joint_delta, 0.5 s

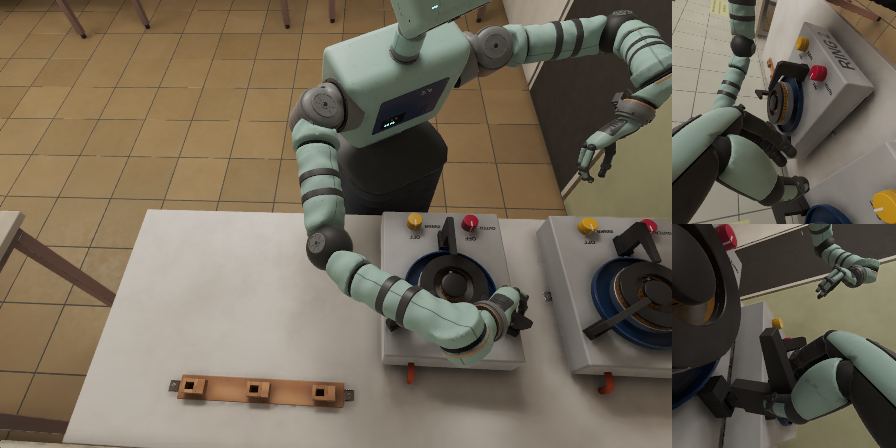R joints 81 41 -34 60 142 -95 -66, 650 -93 956, 33 42 -85, -45 86 26, 7, tips 13 28 104, 18 47 105, 3 49 105. L joints 68 88 -30 115 140 -71 -46, 500 215 1027, 49 -12 -86, 18 98 -4, 21, tips 12 -22 105, 18 -56 106, 3 -56 105. Torso joints 156. Base. Camera 712 -469 1673, -48 21 -85, 45 89 -4

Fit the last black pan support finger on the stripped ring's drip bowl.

R505505482529455510507493t503517494i499488494m500495498 L500500500500500500500499t500500500i500500500m500500500 B500500500
